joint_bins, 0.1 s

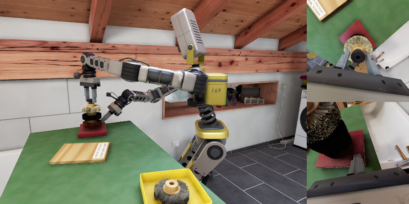R joints 58 7 -68 84 -153 62 40, 563 101 40, 64 40 -66, 53 -85 0, 0. L joints 101 21 -89 50 -85 100 92, 585 184 179, 0 0 -100, 88 -47 0, 47. Torso joints 389. Base. Camera 117 1124 374, 14 -97 -20, -99 -14 0

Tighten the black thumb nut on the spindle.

128 128 128 128 128 128 128 8 128 128 128 128 128 128 170 110 128 128 128 128
